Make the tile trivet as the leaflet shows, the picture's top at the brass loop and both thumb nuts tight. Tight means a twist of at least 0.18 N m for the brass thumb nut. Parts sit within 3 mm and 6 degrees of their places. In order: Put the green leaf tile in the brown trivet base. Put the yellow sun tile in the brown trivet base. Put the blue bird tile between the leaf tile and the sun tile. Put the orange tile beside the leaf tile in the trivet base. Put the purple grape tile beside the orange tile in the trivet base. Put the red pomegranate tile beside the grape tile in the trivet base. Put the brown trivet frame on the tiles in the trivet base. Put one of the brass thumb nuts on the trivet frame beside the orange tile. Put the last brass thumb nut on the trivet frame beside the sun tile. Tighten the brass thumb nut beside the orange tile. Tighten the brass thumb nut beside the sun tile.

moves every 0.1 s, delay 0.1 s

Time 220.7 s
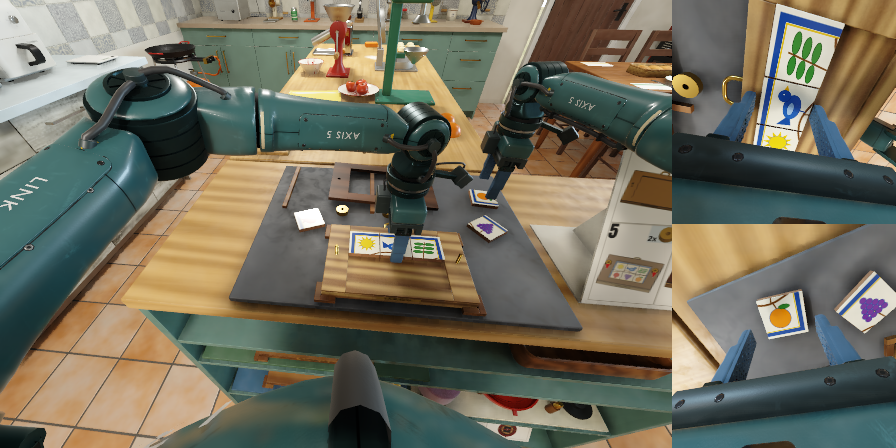C543 R584590377500600500477500403069e591533302 L523593337500600500490500400063e452528317

R501502500 L500496500
R502506499 L500490500
R502512499 L497481501500499500500
R502517499 L492473504500498500500
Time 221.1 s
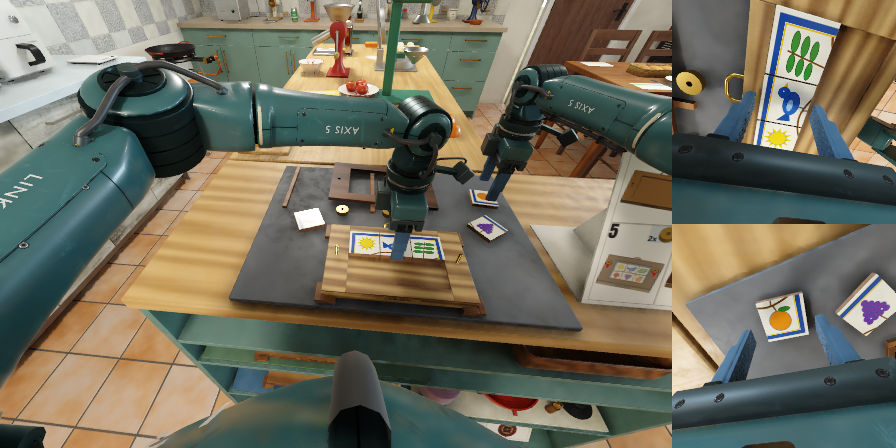C543 R584592376500600500477500403069e591534302 L523589337500600500491500400063e451525316

R501517500 L482474510500496500506
R500511500 L470483517500493500500e476488500
R499505500500500500479 L457492523500489500500
R500502500 L449497527500485500500
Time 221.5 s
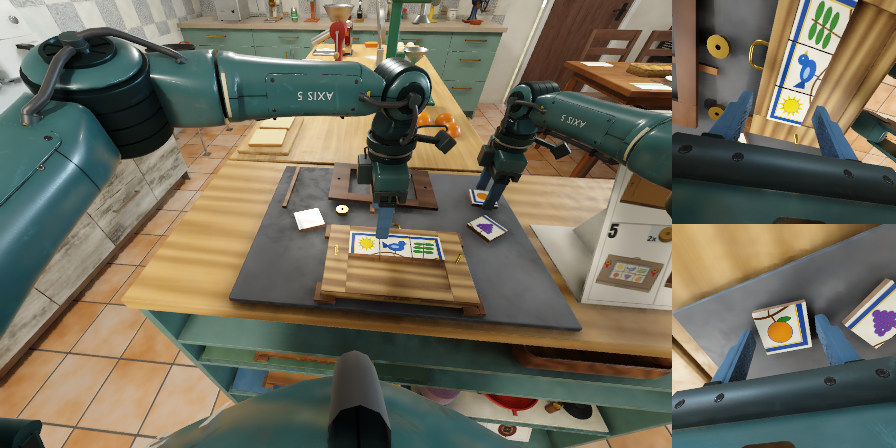C543 R584597376500600500477500403063e592536302 L510581344500600501501501400069e441521316

L446501529500484500500
L446503529500485500500
L452508526500487500500
L462515521500490501500
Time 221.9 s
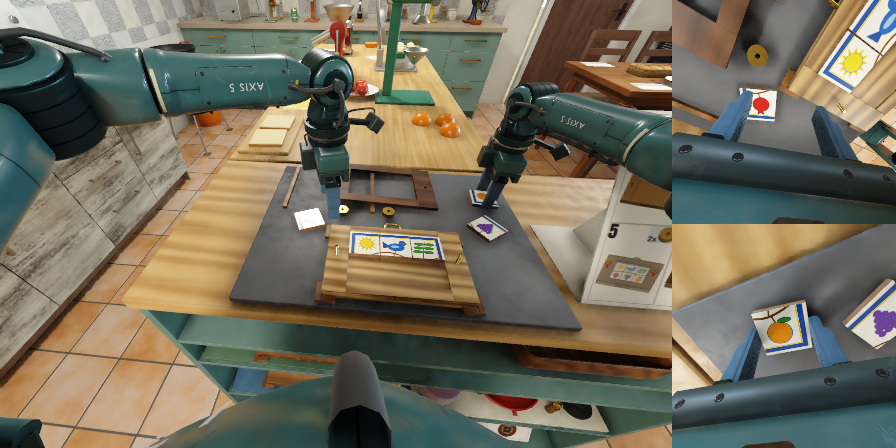C543 R585598376500600500477500403055e592536302 L488582356501600501524500403069e424522315

R500500500500500500490 L476519514500494501500
L488516507
R500496500 L495510503500499500500
R500490500 L499504501
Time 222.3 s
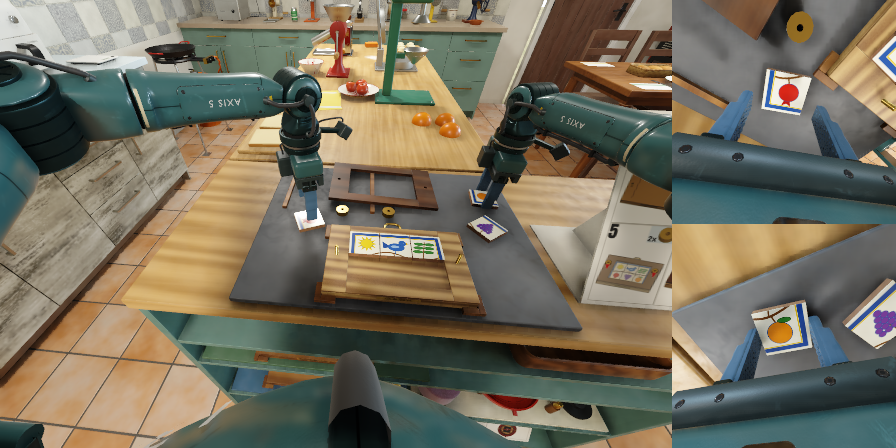C543 R584597376500600500477500403055e592536302 L481589359500600500529500404069e421526315

R498479497500498500500 L500501500
R494468493500494500500
R487465484500487500500
R478473472499478500500e521480482
